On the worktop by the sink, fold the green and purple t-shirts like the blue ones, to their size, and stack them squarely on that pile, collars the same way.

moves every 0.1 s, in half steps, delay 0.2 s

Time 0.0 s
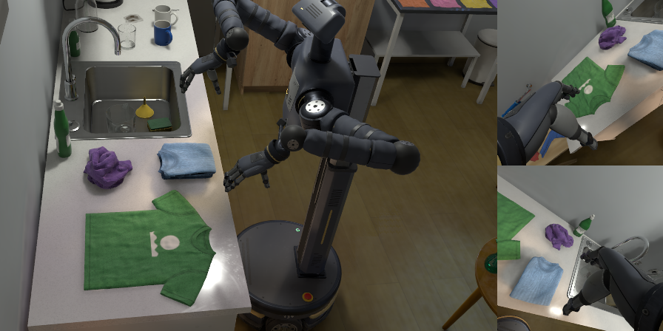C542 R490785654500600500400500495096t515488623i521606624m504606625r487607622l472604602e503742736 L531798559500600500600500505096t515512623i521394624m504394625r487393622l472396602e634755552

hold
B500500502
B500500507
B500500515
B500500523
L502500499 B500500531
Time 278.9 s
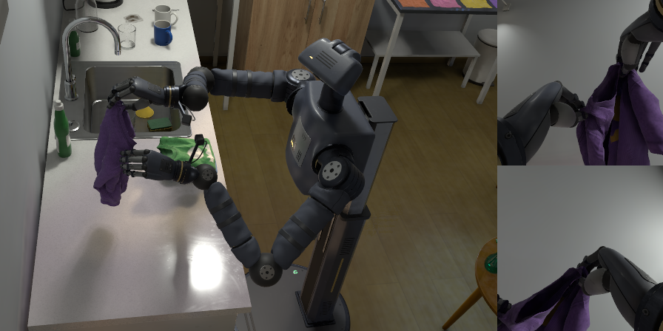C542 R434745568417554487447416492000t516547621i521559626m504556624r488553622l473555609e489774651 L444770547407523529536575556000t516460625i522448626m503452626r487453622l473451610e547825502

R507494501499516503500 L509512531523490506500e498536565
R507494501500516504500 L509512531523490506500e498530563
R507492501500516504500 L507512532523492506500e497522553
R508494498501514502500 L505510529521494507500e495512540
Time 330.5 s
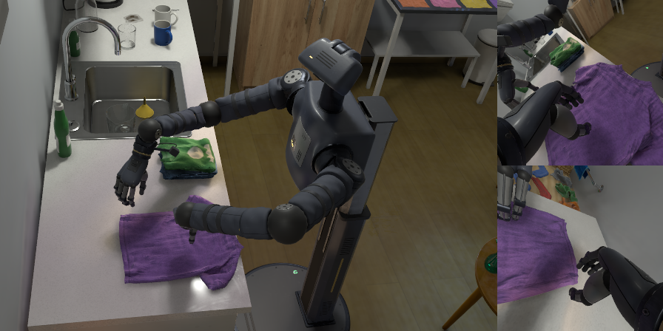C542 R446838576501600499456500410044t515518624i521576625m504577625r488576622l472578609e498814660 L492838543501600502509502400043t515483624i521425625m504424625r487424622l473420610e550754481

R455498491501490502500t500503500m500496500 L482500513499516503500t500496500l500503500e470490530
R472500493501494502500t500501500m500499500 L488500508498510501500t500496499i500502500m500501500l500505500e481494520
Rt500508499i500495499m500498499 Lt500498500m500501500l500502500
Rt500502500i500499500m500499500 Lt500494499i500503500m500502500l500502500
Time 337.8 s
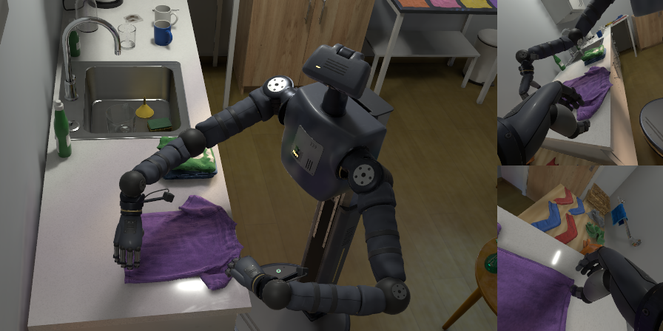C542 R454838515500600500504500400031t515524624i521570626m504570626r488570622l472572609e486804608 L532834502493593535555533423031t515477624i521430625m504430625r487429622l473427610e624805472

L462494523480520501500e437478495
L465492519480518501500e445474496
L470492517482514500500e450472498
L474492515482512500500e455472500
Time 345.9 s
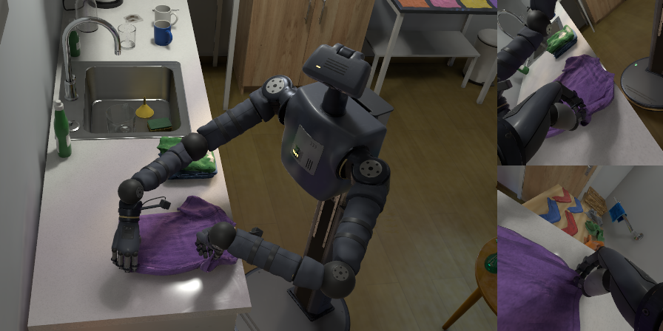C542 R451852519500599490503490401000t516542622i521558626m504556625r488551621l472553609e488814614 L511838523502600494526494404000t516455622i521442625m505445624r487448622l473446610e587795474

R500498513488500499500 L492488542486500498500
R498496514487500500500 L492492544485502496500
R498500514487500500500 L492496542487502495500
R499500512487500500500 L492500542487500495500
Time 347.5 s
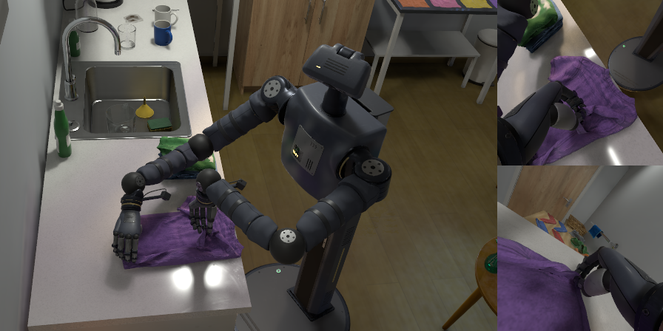C542 R450852527501590456503456410000t516543622i521558626m505557625r488551621l472553609e493829632 L505845553512590458523456413000t516455622i521442625m505445624r487448622l473446610e556789494

R502504504496500500500 L498520514495500498500
R499502503 L498514510496500500500
R501502502498500501500 L500506504
R500500500
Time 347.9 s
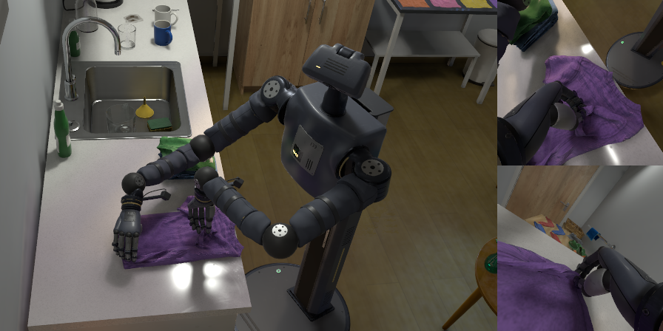C542 R450853528502587451503451413000t516543622i521558626m505557625r488551621l472553609e495831633 L505851557513587452522450416000t516455622i521442625m505445624r487448622l473446610e552791500

hold
L500500500
hold
hold
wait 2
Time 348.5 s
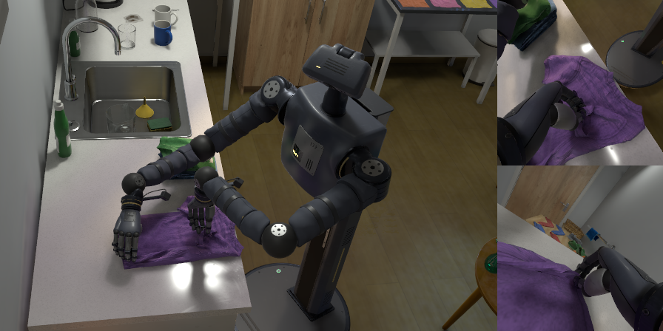C542 R450853528502587451503450413000t516543622i521558626m505557625r488551621l472553609e495831634 L505852558513586451522449417000t516455622i521442625m505445624r487448622l473446610e551791500

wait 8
R500500509 L500502504
R497500517 L498502510
R495500522 L497502512503500501500
R496498520 L497502512
R499498512
hold
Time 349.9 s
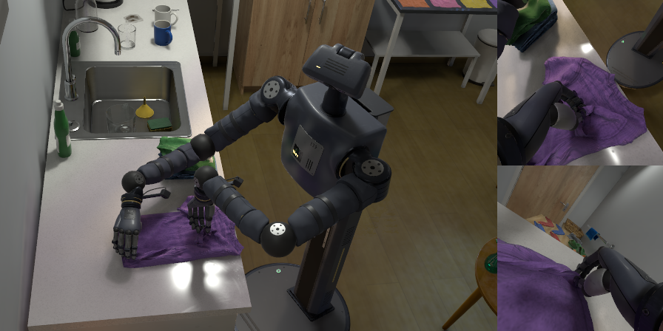C542 R449853531501587450503450413000t516543622i521558626m505557625r488551621l472553609e495832636 L504852559513587452522450416000t516455622i521442625m505445624r487448622l473446610e551791501

hold
hold
hold
hold
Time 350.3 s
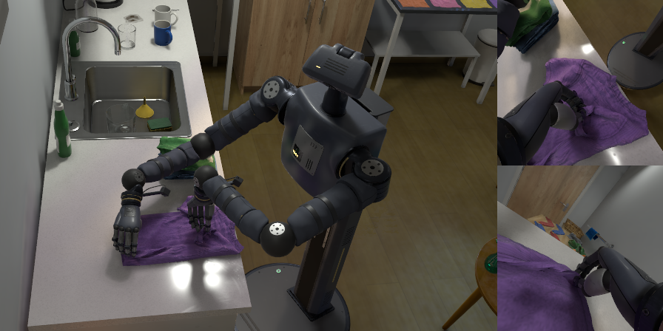C542 R449853533502587451503451413000t516543622i521558626m505557625r488551621l472553609e495832637 L504852560513587452522451416000t516455622i521442625m505445624r487448622l473446610e550792502

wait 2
R501500502t501513495i499487496m500494498 L501500502
R500500504502500499500t501511496i499488496m500495498 L500500504503498501500t500493497i499508497m500502499r500498500l500498500
R499502507504500500500t500506498i500491497m500497499r500502500l500502500 L499500507505498502500t499504501i500502499m499497500r500493500l500494500
R499500507507500501500t499498500i500498498m500501499r500507500l500506500 L499500507508500503500t499512503i500497500m499494501r500491500l500492500
R497500508511500499500t499487502i500507499m500509500r500514500l500513500 L500502509510500502500t499518503i500492500m500489501r500488500l500490500
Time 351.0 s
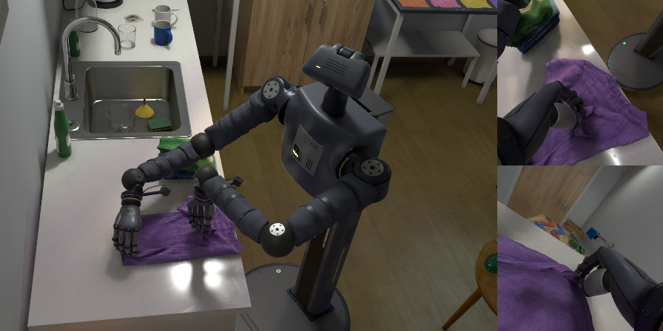C542 R449853533502587451503451413000t516542622i520558626m504556625r488551621l472553609e495832637 L504852561513588453523452416000t516455622i521442625m504445624r487447622l473445610e550792502

R497500508512500501500t499490502i500503500m500504500r500508500l500507500 L500500509511500504500t500512502i500494501m500495501r500495500l500494500
R498500510513500500500t499484501i500512500m500511500r500510500l500510500 L498500510512500503500t500511500i500491500m500491500r500491500l500492500
R499500512513500500500t500494500i500504500m500503500r500504500l501505500 L498500510513500505500t500502500i500497500m500498500r500497500l500496500
R498500510513500500500t500492500i500508500m500508500r500509500l501510500 L497502508512500503500t500506500i500494500m500493500r500493500l500492500
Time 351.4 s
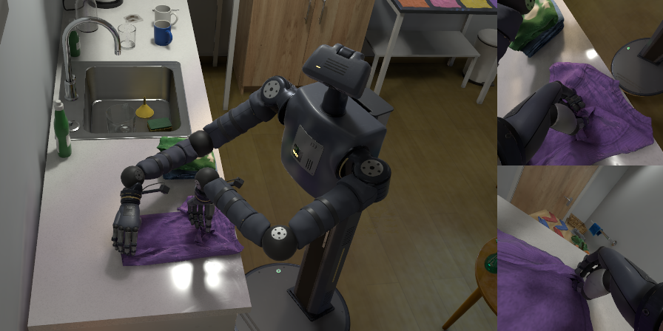C542 R449853535501591458503458409015t515532624i521562625m504562625r488563621l472564609e493830638 L504852563511591460524458412020t515471625i521436626m504436625r487436622l473435610e552794500

R499500507512500501500t500497500i500503500m500503500r500504500l500505500 L499502507511500504500t500502500i500497500m500497500r500497500l500496500
R500500504509500500500t500495500i500505500m500505500r500505500l500505500 L500500504508500503500t500505500i500496500m500495500r500495500l500495500
R500500504506498499500 L500500504505500502500t500503500
R499500503l500502500 Li500498500
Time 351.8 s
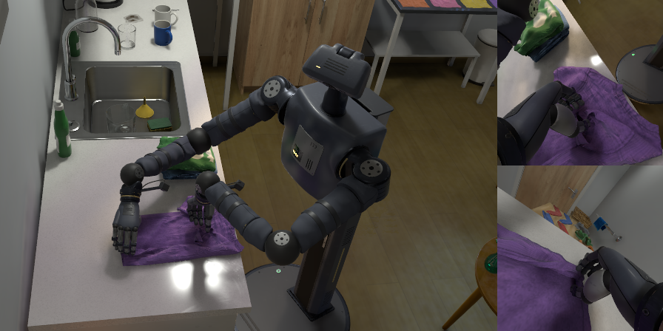C542 R448854537501594467503467406032t515524624i521570625m504570625r488571621l472573609e491828639 L503853565509594468525467409031t515476624i521430625m504430625r487429622l473427610e554796499

hold
hold
hold
R500500504501500502500 L500500504503500501500
R499500512503502501500 L499500512504500500500
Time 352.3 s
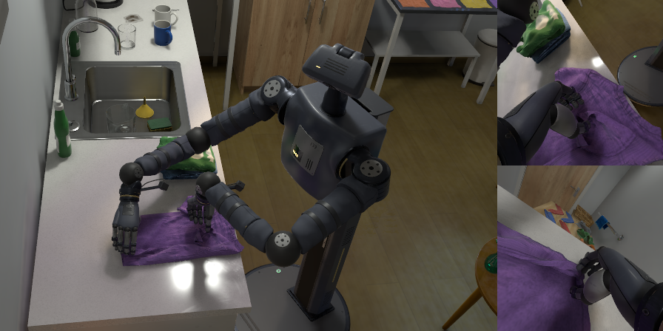C542 R448854538502595469504469405037t515521624i521572625m504572625r488573621l472575609e490827638 L503853565508595469525468408036t515479624i521427625m504427625r487427622l473425610e555797498

R496500520505502502500 L496500520505500502500
R496498524507500501500 L495498527507500501500
R495498527509500500500 L494498529508500503500
R494498529509500500500 L493498528508500503500
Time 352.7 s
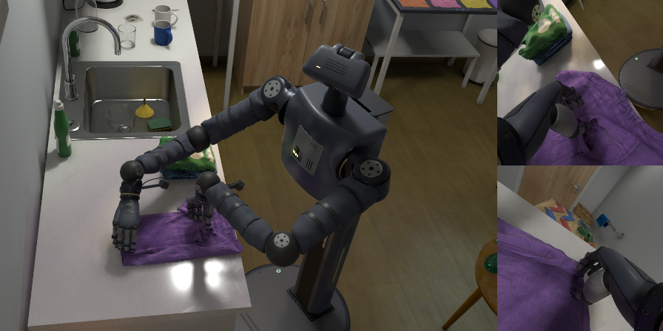C542 R448854541500596471503471404037t515521624i521572625m504572625r488573621l472575609e490827640 L503853569507596473525472407036t515479624i521427625m504427625r487427622l473425610e554798499

R494494529510500502500 L494494525510500502500
R495490527510500502500r500498500l500498500 L494490525511500504500
R495484527511500499500t500505500i500498500m500499500r500494500l500494500 L495486522511500504500
R494478525511500499500t500501500r500499500l500499500 L496480520510500502500t500499500i500501500m500501500r500501500
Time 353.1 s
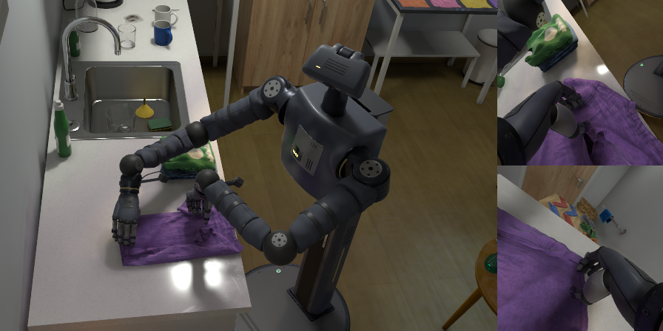C542 R447853547500597477503477403037t515521624i521572625m504572625r488573621l472575609e489825644 L501852574506597478525477406036t515479624i521427625m504427625r487427622l473425610e553800501

R494472523511500499500t501506499i500497499m500498499 L495474518510500502500
R493468521510500502500t500499500i500499500m500499500r500502500l500502500 L494470516511500504500l500501500e497492499
R495468518509500500500t500504500i500499500m500499500 L495470512508500503500e498488496
R495470513509500500500t500498501i500500501r500499500l500499500 L497474508507500501500
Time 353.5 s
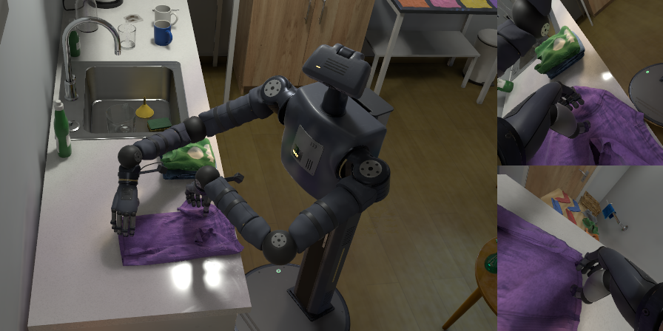C542 R445848553500599485503485401030t515525624i521570625m504571625r487571621l472573609e486821646 L500848579504599487526486404035t515478624i521428625m504428625r487428622l473425610e553801502

R495478509t500505500i500498500m500499500 L498480505505500502500
R498484505504500500500t500498500i500500501 L499486503
R499490503t500498500i500501500 L500490500503500501500
R501496502i500501500
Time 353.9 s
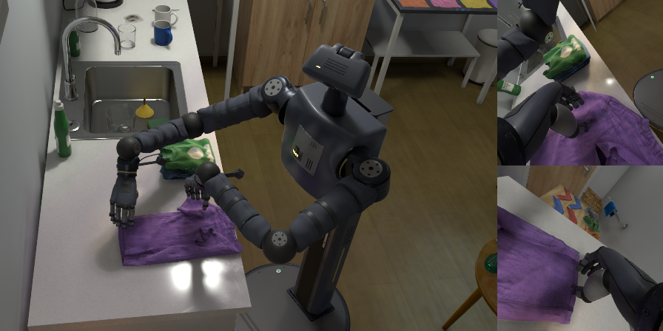C542 R444843556500600491503491400028t515527624i521569625m504570625r488570621l472572609e484818647 L499843581502600491526491404035t515478624i521428625m504428625r487428622l472426610e553799502

L500500500
hold
hold
hold
R498500505 L497500508
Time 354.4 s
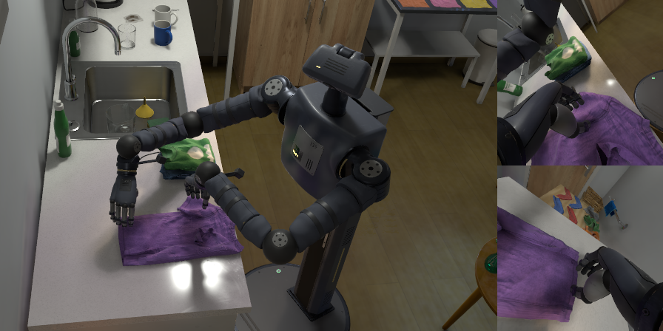C542 R444842556500600491503491400031t515524624i521570625m504570625r488570621l472572609e484817647 L499842581502600492526492404035t515478624i521428625m504428625r487428622l472426610e553799501

R495502513503498501500 L493500517503500501500
R492504524506498499500 L487502524505500502500
R489506528508500498500 L484504530507500501500
R488510530509500500500 L484506535507500501500
R489516532507500501500 L481510534508500503500
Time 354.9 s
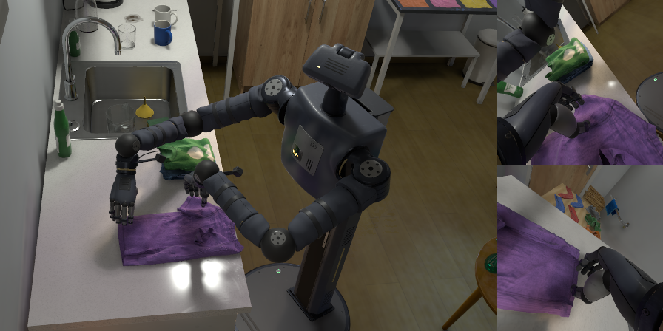C542 R443842559500600494504494400031t515524624i521570625m504570625r488570621l472572609e483816648 L497842584502600494526494404035t515478624i521428625m504428625r487428622l472426610e551800504

R491520527504500500500 L484512530
R494522521504500500500 L485516525503500501500
R496526515 L488524521
R496532511 L490530516
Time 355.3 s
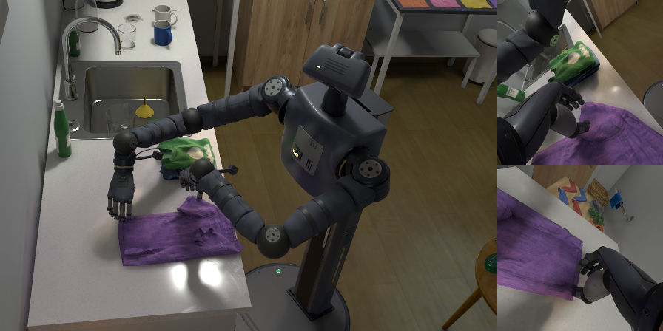C542 R441845566500600499504499400031t515524624i521570625m504570625r488570621l472572609e483816651 L494844592501600499526499403035t515478624i521428625m504428625r487428622l472426610e549802509

R497532508 L494532510
R498530505 L496534506
R501524502e502502504 L498528505e499504503
R502518499 L499520503e499494498
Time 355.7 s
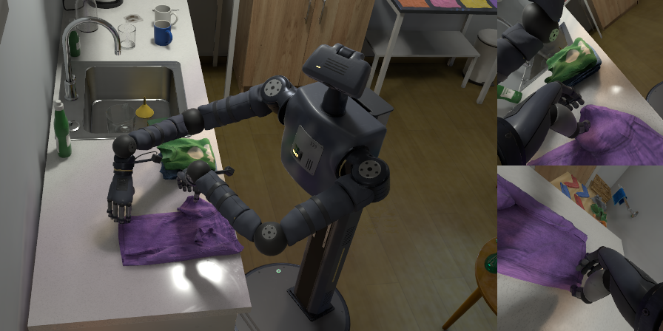C542 R440852568500600500504500400031t515524624i521570625m504570625r488570621l472572609e485818652 L491850595501600500526499403035t515478624i521428625m504428625r487428622l472426610e548805513

R500510500 L499510498e498494496
R500504500
hold
hold
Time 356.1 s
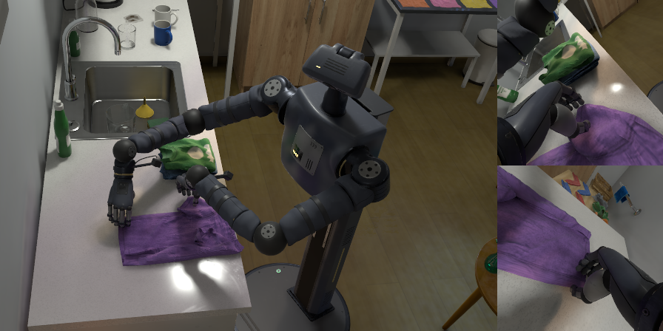C542 R440856569500600500504500400031t515524624i521570625m504570625r488570621l472572609e485819653 L491855596501600500526499403035t515478624i521428625m504428625r487428622l472426610e548806514

hold
R500502500 L500502500
R500504500 L500506500
R502506499 L501506502
R502506499 L501506502
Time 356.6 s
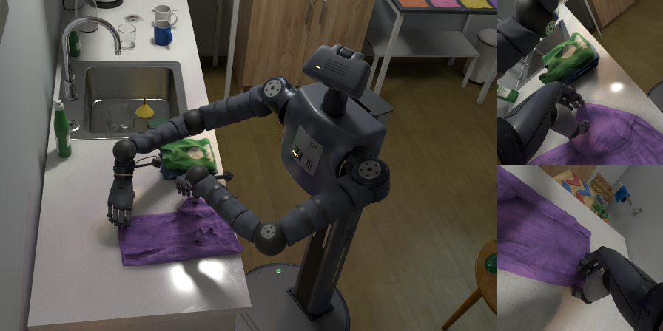C542 R440856569500600500504500400031t515524624i521570625m504570625r488570621l472572609e485819653 L491855596501600500526499403035t515478624i521428625m504428625r487428622l472426610e548806514

L502506499
R500502500 L502506499
R500504500 L500506500
Rr500498500l500497500 L500506500t500499500r500503500l500503500
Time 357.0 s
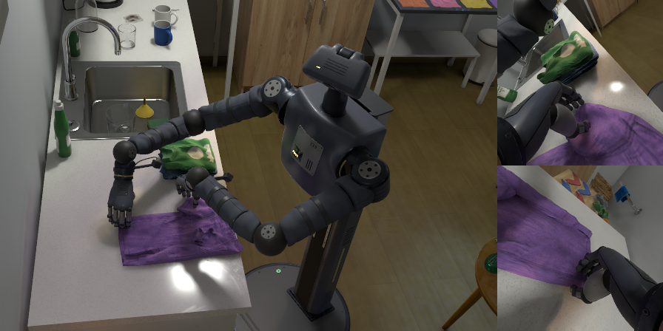C542 R440857569500600500504500400031t515524624i521570625m504569625r488570621l472572609e485819653 L491856596501600499526499403035t515478624i521428625m504428625r487428622l472426610e548806514

R502506499t501508499i500496500m500498500r500494500l500494500 Lt501491498i500504499m500502499r500506500l500506500
R501506497t501517496i500491498m500496499 L501502497t501482496i500509498m500505499
R501506497t502522494i500488497m500494499 L500504496t502478493i500512497m500507498
R501506497t501517494i500490497m500494498r500497500l501497500 Lt501483495m500506499r500503500l500502500
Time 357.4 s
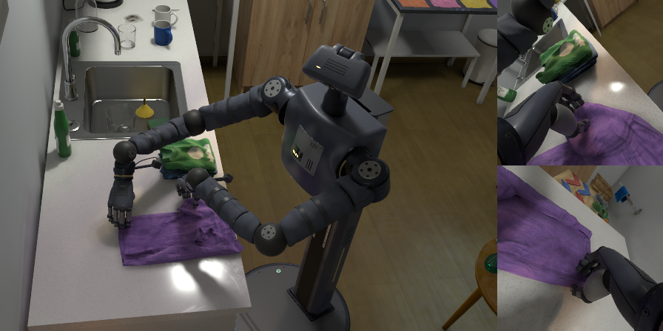C542 R440857568500600499504499400029t515525624i521569625m504569625r488568621l472569609e485819653 L491857596501600499526499403032t515476624i521429625m504429625r487431622l472429610e548807514

R500506496i500493498m500496499r500497500l500497500 L499504498i499506499m500505499r500503500l500503500
R502504495t500506498i500495499m500497500r500496500l500496500 L501502497t500495499i499505500m500504500r500504500l500504500
R503504496i500495499m500497500 L501502497t500495499i500506499m500504500r500504500l500504499
R502506495t501507498i500494499r500498500l500498500 L501504497t501494498i500506498r500504500l500503499
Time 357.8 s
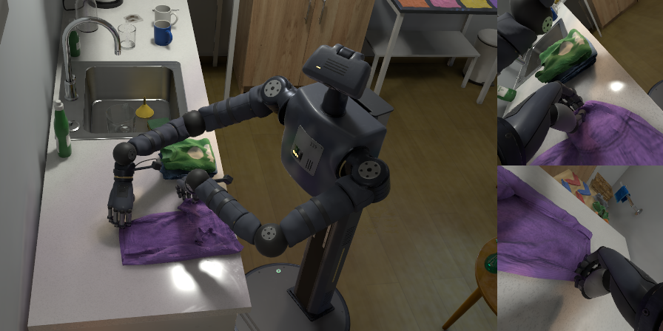C542 R440858567500600499504499400002t517544619i521559623m504562623r488562621l472564609e485819652 L491858595501600500526499403002t516456619i521440623m504437623r487436622l472434610e548807514

Rt501508498i500493499m500497500r500498500l500498500 L500504496t501492497i500507498m500504499r500504500l500503500
R500506496i499493498r500498500l500498500 L500506496i500508498l500503500
R500508496t500510497i499492498m500497500r500497500l500497500 L500506496500500500500
R502508495t500511496i499491497m500496499r500497500l500497500 Lt501492497m500503500r500501500
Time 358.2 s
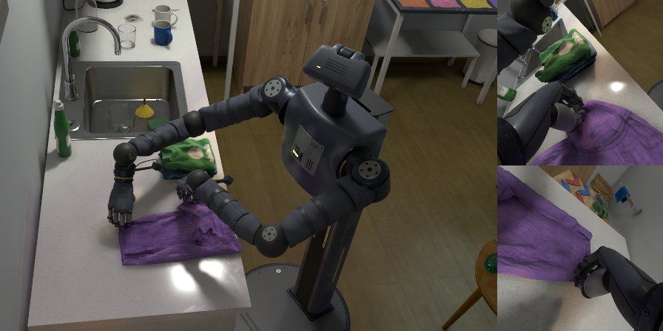C542 R440858567500600499504499400000t517543620i521558624m504559623r488559621l472561609e485819651 L491858595500600500526500403000t517455620i521440624m504440624r487441622l472438609e549808514

R502508495t501511496 L501508493t501491497i499509498r500501500l500501500
R501510493i500490497r500498500l501498500 Lr500502500l500501500
Rm500497499 L501508493t500490496i499510497m501503499l500502500
R500508496t501512495 L500508491t501489496i500511497m501504499r500502500l500502500
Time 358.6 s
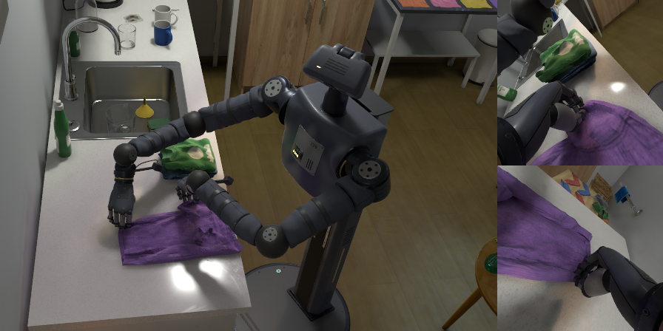C542 R440857566500600499504499400000t516544621i520558624m504557623r488556621l472558609e485819651 L491858595500600500526500403000t517455620i521440625m504442624r487442622l472440609e549808513

R500508496i500490496m500497499r500499500l500499500
Rt501513495 Ll500501500
L499508494t501488495i499513496m500504498r500502500l500502500
Lm500505498
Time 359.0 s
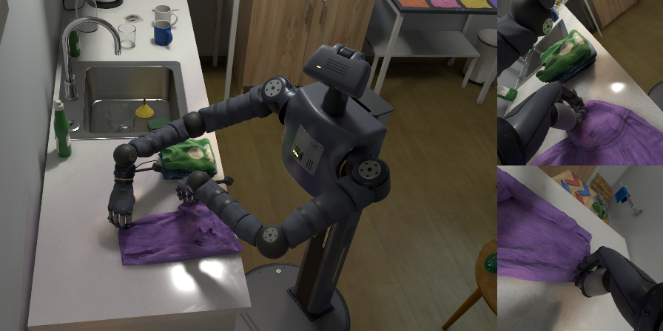C542 R441857565500600499504499400000t517543621i521558625m504556623r488554621l473556609e485819650 L491858594500600501526501403000t517455621i521440625m505442624r487444622l472442609e549808513

Ri499489496m500497499
Rl500499500
Rr500499500 Lr500501500
R499510498 Lt501487494
L499506494
R499508498 L499502494
R499504498 L497494495496500500500
R500500500 L498482496495500498500i500513495l501501500
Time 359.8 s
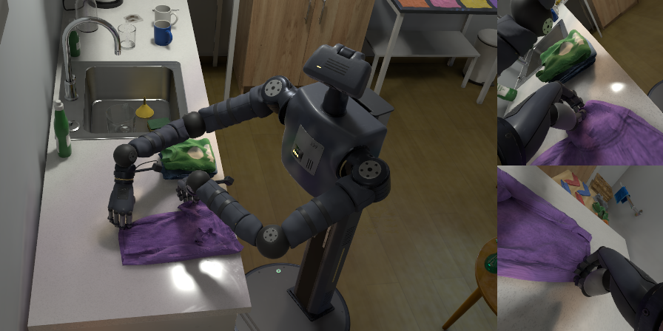C542 R441857565500600499504499400000t517544621i521558625m504556624r488553621l472555609e485819650 L492858594500600500526500403000t517455621i520440625m504443624r487447622l472444609e549808513

R500496500m500497499 L500472500495500498500
R500490500i499488496 L502466499496500500500
R500484500502500499500 L503462496
R499484498t501513494m501496499 L505460491
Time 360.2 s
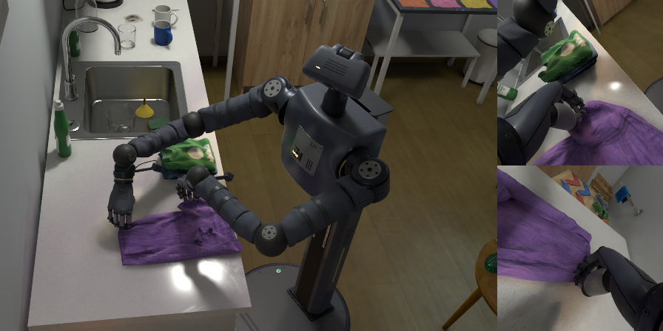C542 R440857565500600500504500400000t517544621i521559625m504556624r488553621l472555609e485819650 L492854593501600497526497404000t517456621i521441625m504444624r487447622l473445609e548805513

R500486496504500500500r500499500l500499500 L504462485
R501488493507500501500t501514494i499488496 L506464479504500500500
R502486490509500500500 L506464475510500502500
R503490488513500500500i499487496 L507468470510500502500
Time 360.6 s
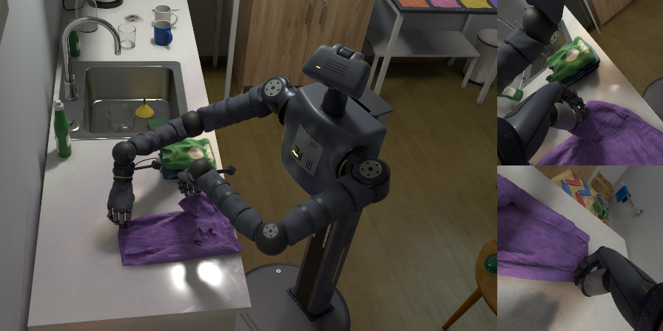C542 R440854564500600502504502400000t517544622i521558625m504555624r488553621l472555609e484818649 L492845591501600497526496403000t517456621i521441625m504444624r487447622l473445609e548801510

R503492488513500500500 L508474467511500504500
R503492488513500500500t501515494i500487495m500496499r500499500l500499500 L509478464512500503500e527502464
R503494488513500500500 L508482463514500502500e532508465
R502494486514500502500i500487495 L510486462515500504500e536514465
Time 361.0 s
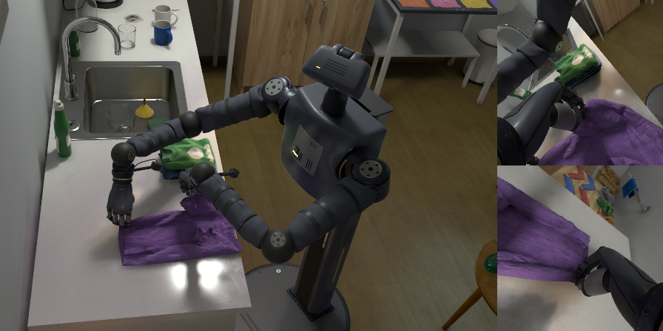C542 R441852562500599510504510401000t516544622i520558626m504555624r488552621l472554609e482815644 L494839586499600503526504403000t517456621i521441625m504444624r487447622l473445609e552801503

R502496486514500502500t501516493i499486495m500495498r500499500l500499500 L511490459516500506500e541520465
R502496486514500502500 L512494456516500506500e541520466
R504500485516498501500 L511498459517500503500
R502500486515500499500 L511506459517500503500
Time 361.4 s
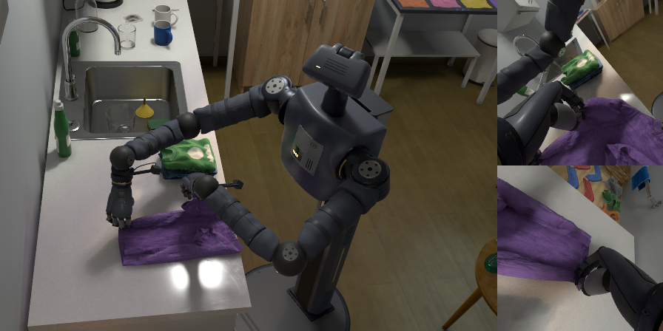C542 R441851560500598522504522402000t517544622i521558626m504554624r488551621l472553609e481811638 L496836577495599516526517405000t517455621i521441625m504444624r487447622l473445609e560803496

R502502486515500499500 L511512459515500504500
R502502486514500502500 L509516460516500506500
R505502487514500502500 L510520462518500505500
R503502488514500502500 L508522463515500504500
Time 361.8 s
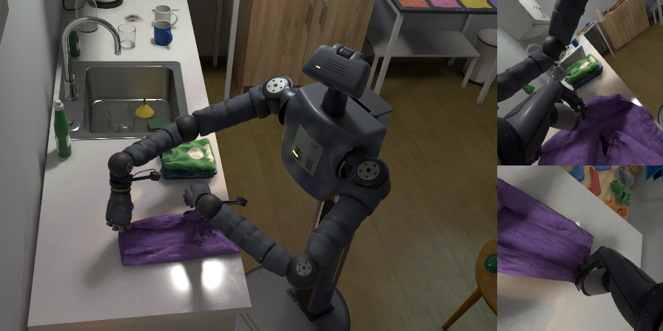C542 R442851557500594533504533406000t516544622i521557626m504554624r488551621l472553609e480808630 L498837568492596528525529408000t517455621i521441625m504444624r487447622l473445609e569809490

R503504488513500500500 L508522465512500503500
R501504488513500500500 L508526467512500503500
R503506488512500501500 L507530470512500503500
R502504490510500502500 L507526474512500503500
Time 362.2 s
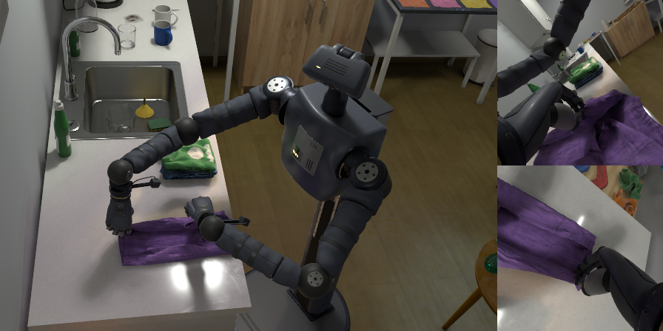C542 R442851555499591543504543410000t516544622i521557626m504554624r488551621l472553609e481805623 L500842561489592538524540411000t517455621i521440625m504444624r487447622l473445609e578816488

R501504493509500500500 L506524479510500502500
R502504495507500501500 L504520485507500501500
R502502495 L502514490505500502500
R501502497 L502506495
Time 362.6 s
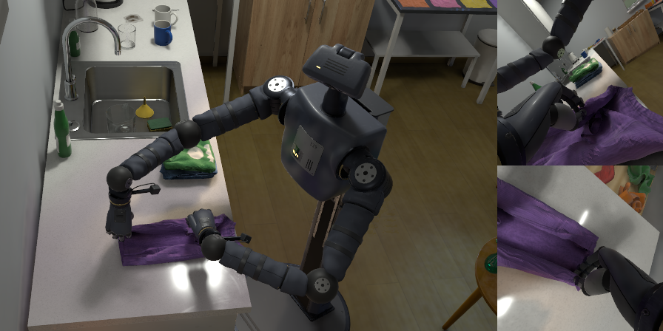C542 R442852553499587549503549413000t516544622i521557626m504554624r488551621l472553609e482803616 L501847556488588546523548415000t517455621i521440625m504444624r487447622l473445609e583821488

hold
L501500502
hold
R500500500502500499500
hold
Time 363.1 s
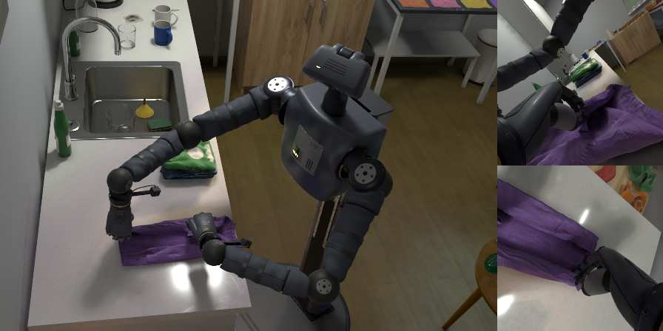C542 R443852552498587550503550413000t516544622i521557626m504554624r488551621l472553609e482802615 L501848555487587548523549416000t517455621i521440625m504444624r487447622l473445609e585822489

R502500499500500500500t501515494i499487495m500496498 Lt500487495
R501500497497500499500t500506498i500492497m500499499r500503500l500503500 L501500497497502499500
R501500497496500500500t499493501i500501499m500505500r500509500l500507500 L500500496496502500500t500490496i499512496r500499500l500499500
R500500496493500499500t499489502i500503500m500506501r500509500l500510500 L501500493495500498500t499499499i499507498m500501500r500496500l499496500
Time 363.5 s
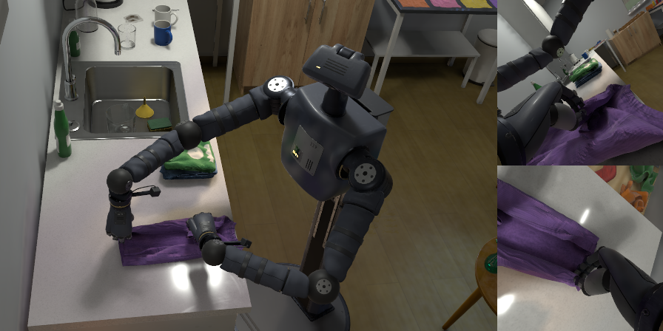C542 R443853552498586550503550414000t516544622i520558626m504554624r488551621l472553609e482802615 L501848555487587547523549416000t517455621i521440626m504444624r487447622l473445609e585822489

R501502493491500500500t499485502i500507500m500510501r500510500 L503502492492500497500t498513502i500498499m500493501r500491500l499490500
R502500490488500499500i500507500r500508500l500508500 L503502492490500498500t498516503i500495500m500491501r500491499l500491500e497482488
R504500489487500500500t500493500i500507500m500507500r500507500l500508500 L504502489489500496500t498517503i500492500m500491501r500490500l500491500
R503502492485500501500t500495500i500506500m500505500r500506500l500508500 L503500488488500497500t499512501i500492500m500492500r500491500l500491500
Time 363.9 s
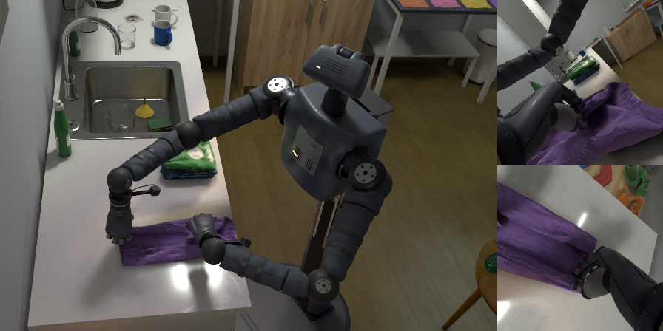C542 R443853551499589545504545411016t515531624i521562625m504562625r488562621l472563609e482803616 L502849553489590543523544413006t516461622i521441625m504440625r487441622l472439609e584821488

R503502492484500499500t500495500i500506500m500505500r500506500l500507500 L504502489488500497500t500507500i500494500m500494500r500492500l500492500
R502500495486500498500t500496500 L503500492488500497500t501505500i500495500m500495500r500495500l500494500
R502500495488500499500t500497500m500503500r500503500 L502500495489500496500i500496500m500496500r500496500l500496500
R501500497491500500500i500501500 L501500497492500497500m500498500
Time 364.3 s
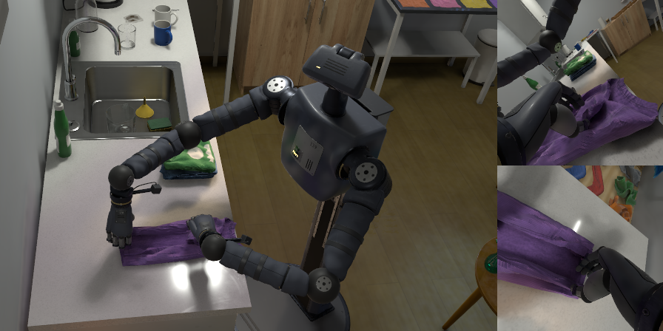C542 R443853548499594535504535406030t515525624i521570625m504569625r488570621l472572609e482806619 L502849550491593535524536410030t515476624i521431625m504430625r487430621l472428609e584817486

R501500497494500501500 L501500497t500501500
hold
hold
hold
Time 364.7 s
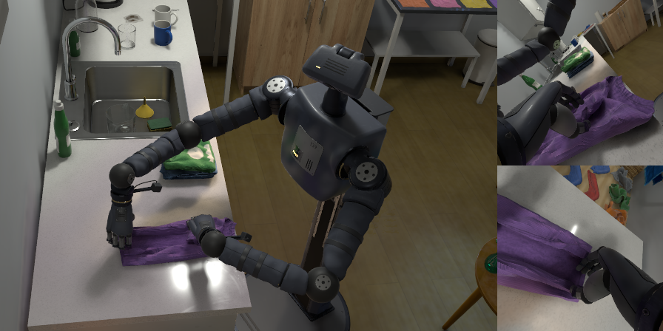C542 R444853547499595530504530405034t515523624i521571625m504571625r488572621l472573609e482808622 L503849550492595530524531408035t515478624i521428625m504428625r487427621l472425609e583815485

hold
R501500497 L502500495497500499500
R501500493497500499500 L503500488
R503498488493500499500 L505498482496500500500
R504498485491500500500 L507498479495500498500
R505498487489500501500 L508498480492500497500
